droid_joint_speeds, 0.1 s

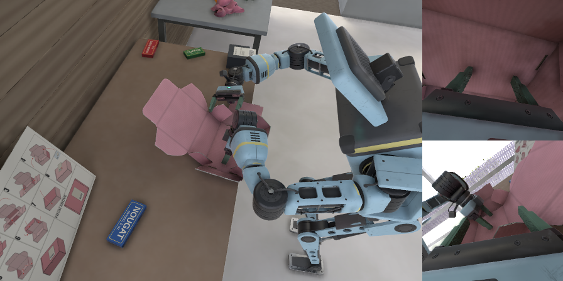R joints 106 45 -87 80 -6 50 -82, 604 -114 882, 9 99 -6, 94 -10 -34, 108. L joints 115 19 -85 94 -108 89 -113, 551 41 796, 18 -2 -98, 12 99 0, 86. Torso joints 302. Base. Camera 525 801 1762, 8 -64 -77, -98 -20 6

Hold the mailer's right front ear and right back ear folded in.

[-0.08, 0.22, 0.06, 0.45, -0.07, -0.23, -0.12, 0.02, 0.00, 0.00, 0.00, -0.01, 0.00, 0.00, 0.00, 0.22, 0.000, 0.000, 0.000, 0.00]
